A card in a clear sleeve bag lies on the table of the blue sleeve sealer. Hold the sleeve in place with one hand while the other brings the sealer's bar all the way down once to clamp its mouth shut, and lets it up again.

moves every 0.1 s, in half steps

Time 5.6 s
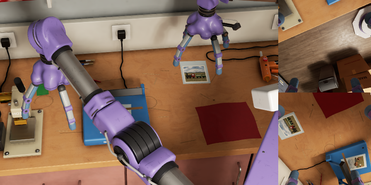C545 R560774580500600500412500453195t500390679i609500679m500609679r391500679 L439761504500600500588500548196t500610679i610500679m500390679r390500679

hold
Rt500509504i495500502m500495502r505500502
Rt500544512i477502509m500477509r523501509
Rt500583508i450504512m499450512r550502512
Rt500609487i439505510m499439510r561503510
Rt500593472i443504503m499443503r557503503
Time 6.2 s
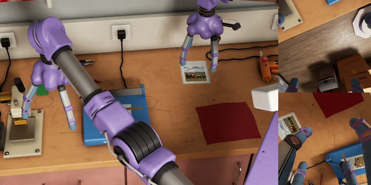C545 R560774580500600500412500453079t500470689i569504691m499569691r431502691 L439761504500600500588500548196t500610679i610500679m500390679r390500679

Ri466502499m500466499r534502499
Rt500521487i488500499m500489499r511501499
Rt500506495i498499499m500500499r502500499
Rt500495504i489498489m500494490r509499490
Rt500487509i491496468m501491469r509497468
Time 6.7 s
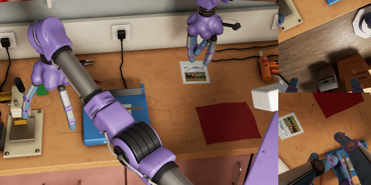C545 R560774580500600500412500453000t500524664i534504689m499536689r465503689 L439761504500600500588500548196t500610679i610500679m500390679r390500679

Rt500481512i495496449m501497448r506497449
Rt500484510i509497454m501504453r492498454
Rt500486509m501495464
Rt500491505m500504489
Ri504500497m500503497r497499497
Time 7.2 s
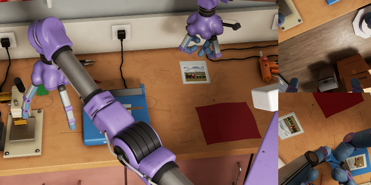C545 R560774580500600500412500453007t500504677i533500633m500531633r467501634 L439761504500600500588500548196t500610679i610500679m500390679r390500679

hold
R494504501499498503500 L505504506503500496500
R484508504496494505500 L512512514509500491500
R471512506491492509500 L517522525514500484500
R462514509491490514500 L523532531518500479500
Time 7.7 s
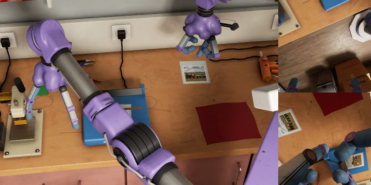C545 R557776580497600497414496450015t500500679i535500632m500534632r466500632 L441764507507600506588491547196t500610679i610500679m500390679r390500679

R455518510490488516500 L527534535521500476500
R451522510491486518500 L532538540524498472500
R444524509491488518500 L529538539525496469500
R441524508491488518500 L531540538525496469500
R441524508492490520500 L531540538525498469500
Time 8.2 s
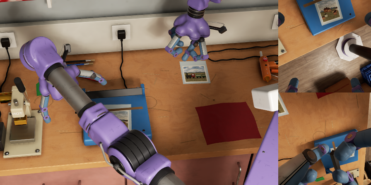C545 R543781582484598487422479442015t500500679i535500632m500534632r466500632 L450773518530592526581461544196t500610679i610500679m500390679r390500679

R438526507495492521500 L531538538526496471500
R438526507495492521500 L533536537525496469500
R437528505497492520500 L532538535525496469500
R437530505497494520500 L532538535525494469500
R437530504498496519500 L534538536525494469500
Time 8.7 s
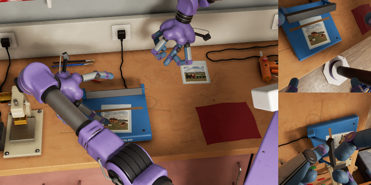C545 R527788583469593481431465437015t500500679i535500632m500534632r466500632 L460782528551573546565432535196t500610679i610500679m500390679r390500679

R438530503501496520500 L535538534525494469500
R439532500501498520500 L535538534525494469500
R441534499500498518500 L539540532524494467500
R442536496502500517500 L539540532522494468500
R449536493503500514500 L537542528521492471500
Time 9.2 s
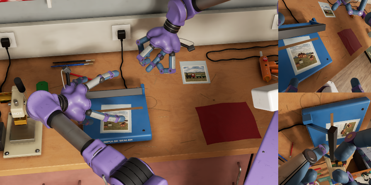C545 R512796583458588480437456436015t500500679i535500632m500534632r466500632 L469790537564548560544413523196t500610679i610500679m500390679r390500679

R455532492503500514500 L536540526519492472500
R461530491504500512500 L532536522517492476500
R469526489502502508500 L525530518514494479500
R479522490503502505500 L521526514511494486500
R483518493 L514522511508494489500
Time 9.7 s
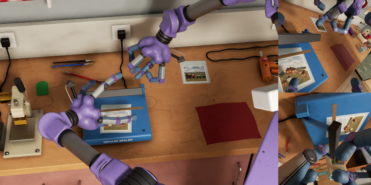C545 R501804581450585483441452435015t500500679i535500632m500534632r466500632 L477799543568522570521403510196t500610679i610500679m500390679r390500679

R488512495502500504500 L510514506505496493500
L503506501
hold
L500500500
hold
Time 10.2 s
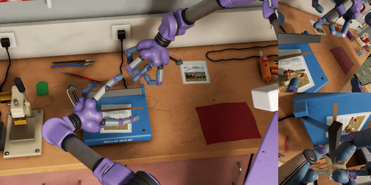C545 R499806580448584484442452435015t500500679i535500632m500534632r466500632 L479801544567519572518402508196t500610679i610500679m500390679r390500679

L500502500499500498500
R501504497 L498508501498498496500
R501508493 L497516504499494494500
R503514489 L498520505499494494500
R503516489 L499522503498494496500
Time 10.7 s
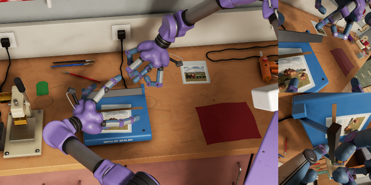C545 R499807579448584484442452435015t500500679i535500632m500534632r466500632 L478804545566517573514401510196t500610679i610500679m500390679r390500679

R502514490499500498500 L497516504496494497500
R501510493 L499518503
hold
R502502499 L498506501500498500500
Lm501496499
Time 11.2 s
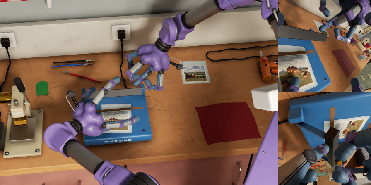C545 R500809578449584484442452435015t500500679i535500632m500534632r466500632 L478806545564517575513402512196t500610679i610500679m499394680r390500679

R500500500
L503502501m502494498
R500506496
R502512486 Lm502493497
R503520476 Lm502492497
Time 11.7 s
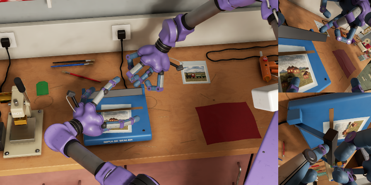C545 R500810577449584484441452435015t500500679i535500632m500534632r466500632 L478807545563518575513402513196t500610679i610500679m499394680r390500679

R504528469
R503536467 Lm503491496
R503542471 Lm503491496
R503544476 Lm503491496
R504544478 Lm503490496
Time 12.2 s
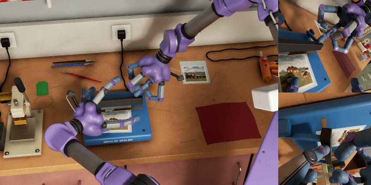C545 R500818570449584484442452435012t500502677i535500632m500534632r466500632 L478806545563518575513402513196t500610679i610500679m499393680r390500679

R502542483 Lm503490496
R503540487t500495502 Lm503489496
R502536490t500494503
R503532492t500491505 Lm503488495
R502524495t500491505
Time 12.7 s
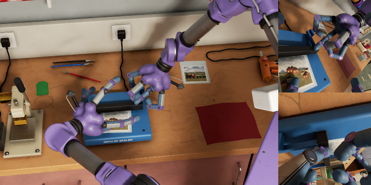C545 R501826568448584484442452435007t500508674i535500632m500534632r466500632 L478806545563518575512402512196t500610679i610500679m499392680r390500679

Rt500487507
Rt500487508 Lm503488495
Rt500485509
R501512497t500484510 Lm504487495
Rt500482510
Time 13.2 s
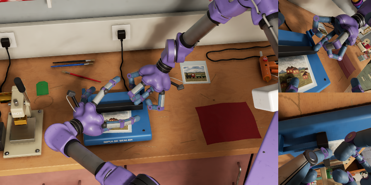C545 R501827568448584484442451435005t500509673i535500632m500534632r466500632 L478806545563517575512402512196t500610679i610500679m500392679r390500679

Rt500480511
Rt500479511 Lm503487494
Rt500478512 L500506500
Rt500476512 Lm503486494
Rt500474513
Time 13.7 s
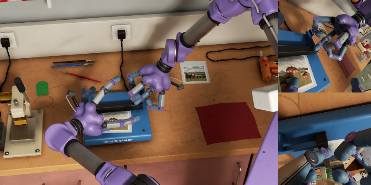C545 R501826568448584484442451435006t500509674i535500632m500534632r466500632 L478806545563517575512402512196t500610679i610500679m500391679r390500679

Lm503486494
Rt500472513
Rt500471514 Lm503486493
Rt500469514
Rt500470514
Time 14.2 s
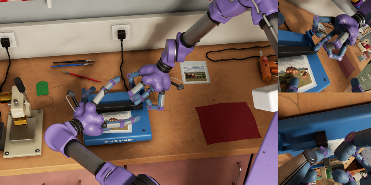C545 R501826567448584483442451435007t500507674i535500632m500534632r466500632 L478806545563517575512401512196t500610679i610500679m500391679r390500679

Rt500468514
R502512499t500467515
R501498502 Lm503485494
R501482506t500468514
R501470515t500468513
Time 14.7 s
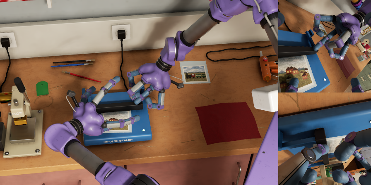C545 R501823567448584483442451435018t500496680i535500632m500534632r466500632 L478806545563517575512401512196t500610679i610500679m500391679r390500679

R501462520t500472510 Lm503485493
R498456526t500481507
R496458531t500486505
R496464540
R498464544t500490503 L500506500
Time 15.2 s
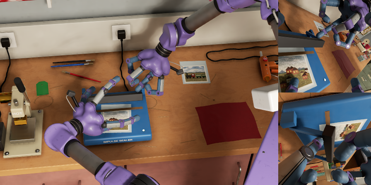C545 R500811575448584484442452435032t500482687i535500632m500534632r466500632 L478806545563517575512401512196t500610679i610500679m500391679r390500679

R498458539t500492502 L502500499502500499500
R500452531t500504499 L502490499504502498500
R510454524499500498500t500517494 L504474498509506500500
R527464518497500495500t500519493 L500462496508508503500
R539470514495500491500t500517493 L490458489499508512500m499500500
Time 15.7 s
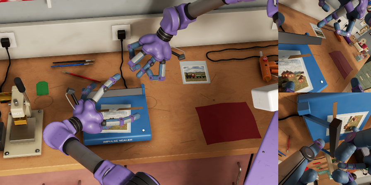C545 R502801582450585483441452435025t500490684i535500632m500534632r466500632 L478801545566514574512401508196t500610679i610500679m503377673r390500679

R547468512496500488500t500510495 L478458484490510521500m498510505
R550466510498500488500 L471458479484512526500m497512506
R554468508500500487500 L467456475482512530500m498510504
R555470506499502485500 L465458471478510532500
R555472501498502483500 L463460472478508532500
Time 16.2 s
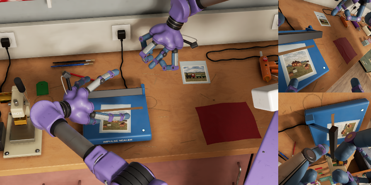C545 R516792585459589482436457437015t500500679i535500632m500534632r466500632 L471791539566539564536408519196t500610679i610500679m500390678r390500679

R551474498499502485500 L468466474479508529500
R546478497500502487500 L474472475482506525500
R535484498501502488500 L479478482485504519500
R521490498 L485486488490504512500
R511496499500500496500 L492492493
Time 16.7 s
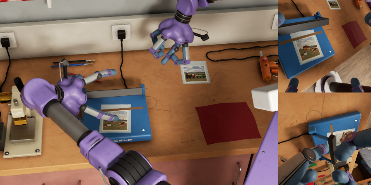C545 R526787585468593482430464438015t500500679i535500632m500534632r466500632 L464785533559560554553421529196t500610679i610500679m500390679r390500679

L498498496499500503500
R500500500
hold
L501500502
hold
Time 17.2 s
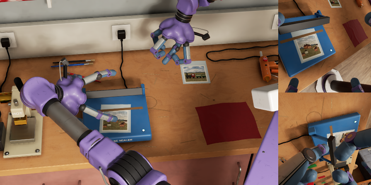C545 R527787585469593482430465438015t500500679i535500632m500534632r466500632 L464785533559561554554421529196t500610679i610500679m500390679r390500679

Rt500499501i500500501m500501501r499500501
Rt500481507i505500515m500506515r494500515
Rt500444513i527500539m500527539r473500539
Rt500417507i558500545m500558545r442500545
Rt500419495i563500530m500563530r436500530
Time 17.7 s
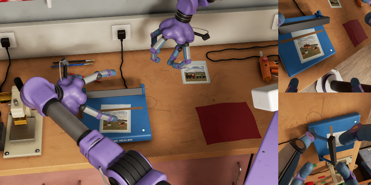C545 R527787585469593482430465438091t500448692i559500670m500559670r441500670 L464785533559561554554421529196t500610679i610500679m500390679r390500679

Rt500442488
Rt500471490i521499500m500522500r477501499
Rt500488495i511499499m500511499r489501499
Rt500496498m500507499r494500499
Rt500497499i504500499
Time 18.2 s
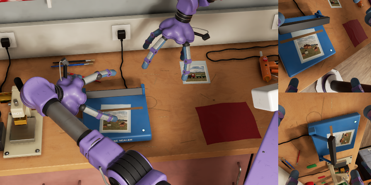C545 R527787585469593482430465438195t500391679i608500679m500608680r391500679 L464785533559561554554421529196t500610679i610500679m500390679r390500679

hold
Rt500501500
hold
hold
hold
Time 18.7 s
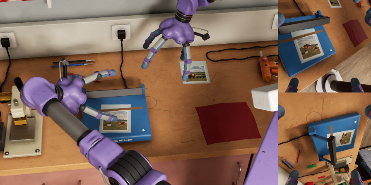C545 R527787585469593482430465438195t500391679i610500679m500610679r390500679 L464785533559561554554421529196t500610679i610500679m500390679r390500679

hold
hold
hold
hold
hold
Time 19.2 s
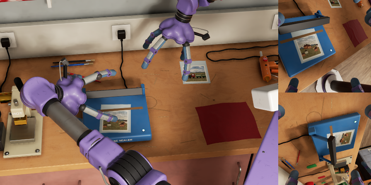C545 R527787585469593482430465438195t500391679i610500679m500610679r390500679 L464785533559561554554421529196t500610679i610500679m500390679r390500679

done
